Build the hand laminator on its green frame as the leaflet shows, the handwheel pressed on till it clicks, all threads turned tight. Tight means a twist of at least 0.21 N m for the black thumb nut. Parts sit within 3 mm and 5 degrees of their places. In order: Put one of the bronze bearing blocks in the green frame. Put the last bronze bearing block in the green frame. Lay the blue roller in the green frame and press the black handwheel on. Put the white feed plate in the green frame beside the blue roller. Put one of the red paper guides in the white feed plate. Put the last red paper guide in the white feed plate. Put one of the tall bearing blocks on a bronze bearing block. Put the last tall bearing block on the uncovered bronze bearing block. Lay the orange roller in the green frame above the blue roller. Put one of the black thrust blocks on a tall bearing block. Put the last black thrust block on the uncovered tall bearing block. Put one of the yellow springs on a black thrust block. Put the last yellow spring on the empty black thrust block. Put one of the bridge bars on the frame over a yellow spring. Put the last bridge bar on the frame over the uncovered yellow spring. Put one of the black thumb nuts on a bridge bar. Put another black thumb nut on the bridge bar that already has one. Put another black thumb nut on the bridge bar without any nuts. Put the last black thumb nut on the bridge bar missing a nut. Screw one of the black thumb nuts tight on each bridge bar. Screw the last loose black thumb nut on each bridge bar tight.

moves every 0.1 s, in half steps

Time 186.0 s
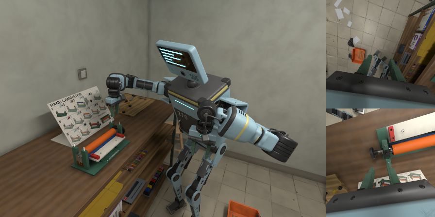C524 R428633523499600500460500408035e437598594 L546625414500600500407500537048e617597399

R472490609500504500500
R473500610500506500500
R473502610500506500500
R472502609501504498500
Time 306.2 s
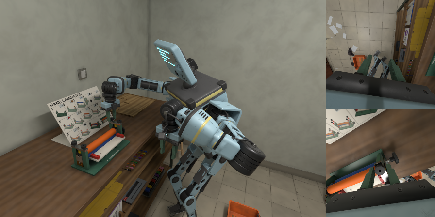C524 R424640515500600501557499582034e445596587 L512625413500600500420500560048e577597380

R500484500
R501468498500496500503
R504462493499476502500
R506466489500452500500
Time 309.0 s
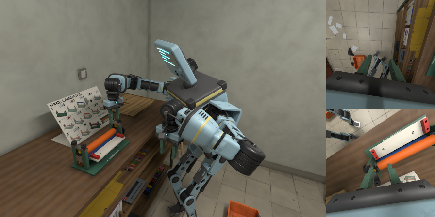C524 R434629496500600500443500418037e446592570 L512625412500600500420500560048e577597380

R507500486500432500500
R507500486500434500500
R507498488500434500500
R507498488499432502500e502496492
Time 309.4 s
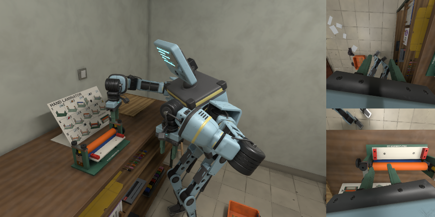C524 R436629493500600500490500401037e446593567 L512625412500600500420500560048e577597380

R507498486499432502500e505478491
R507498486500432500500e506478489
R507496486500432500500
R507500486500432500500
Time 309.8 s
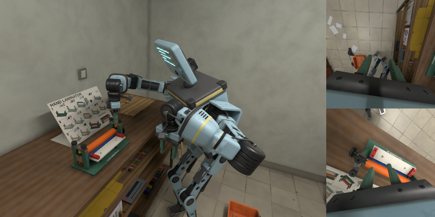C524 R437628490500600500540500408037e447589565 L512625413500600500420500560048e577597380

R507502486502434501500
R507498486502434501500
R509498487500432500500
R509498487500434500500
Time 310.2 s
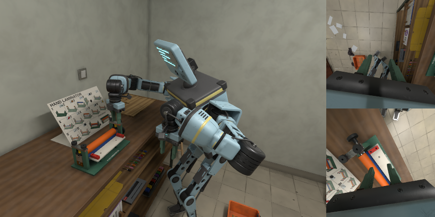C524 R439628487500600500579500439037e447590562 L512625412500600500420500560048e577597380

R506500489500446500500
R504500493500462500500
R502500496500480500500
R501500498500492500500
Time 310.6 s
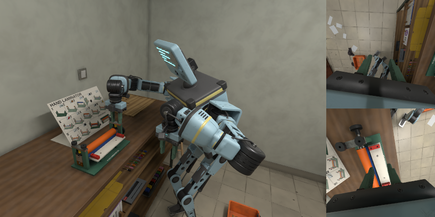C524 R440628485500600500591500459037e448591560 L512625412500600500420500560048e577597380

R500500500
hold
B500501499
B502504491
B507509477
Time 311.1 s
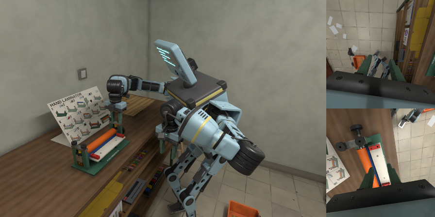C524 R439628486500600500591500459037e448591560 L511625413500600500421500561048e576597379

B511515460
B515520446
B518524436
B519526432
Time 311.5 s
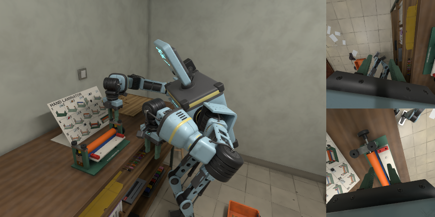C524 R432628496500600500584500446037e452591568 L492625412500600500430500572048e551597370

B519526432
B518524436
B515520445
B512515457
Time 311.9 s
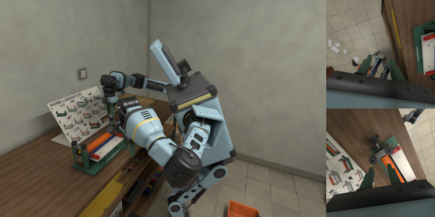C524 R425628509500600500572500431037e458591577 L467625416500600500445500584048e518597363

B507510473
hold
hold
hold
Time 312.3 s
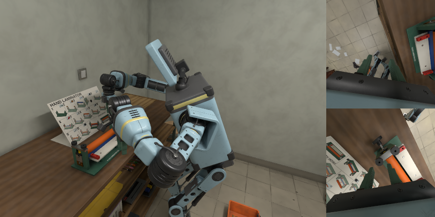C524 R424628513500600500569500428037e460591579 L462625418500600500449500586048e509597362

hold
hold
hold
hold
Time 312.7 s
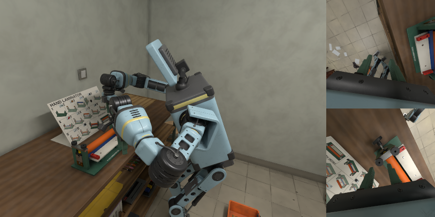C524 R424628513500600500569500428037e460591579 L462625418500600500449500586048e510597363

hold
hold
R503500499 L497500501500498500488
R513502498 L491500504500482500500
R520506497 L480502508500464500500
